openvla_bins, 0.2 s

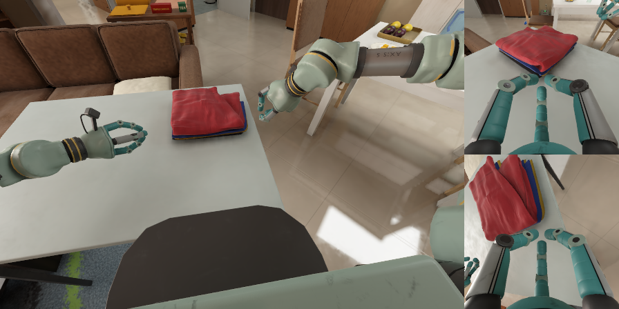R 104 -139 605, -35 21 91, 58 81 4, 13, tips 0 -14 147, 12 7 147, -13 7 147. L -282 -64 573, 61 -32 73, 78 5 -63, 13, tips 0 14 146, 13 -7 147, -13 -7 146. Base. Head -9 52. Camera 531, 0 -62 -79

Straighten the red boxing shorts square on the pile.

128 128 128 128 128 128 23 128 128 128 128 128 128 128 128 128 128 128 128 128 128 128 24 128 128 128 128 128 128 128 128 128 128 128 128 128 128
